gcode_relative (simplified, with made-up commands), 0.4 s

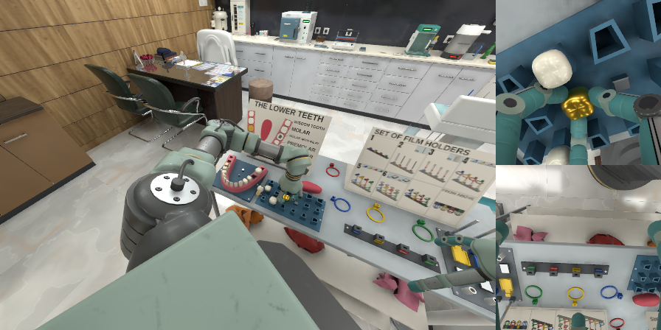R 436 -120 255, 0 0 -100, 0 100 0, 142, tips 0 -82 147, 71 41 147, -71 41 147. L 448 299 14, 0 0 -100, 54 -84 0, 26, tips 0 20 145, 19 -9 145, -20 -11 146. Base. Head 54 46. Camera 73 67 647, 40 57 -72, 81 -58 0

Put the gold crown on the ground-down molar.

T1 G91 G1 X0.0 Y-0.3 Z0.0
T2 G91 G1 X-19.3 Y49.0 Z49.5 A0.0 B0.0 C16.8 S11.3
T2 M100 (index) 0.0 -1.1 0.9
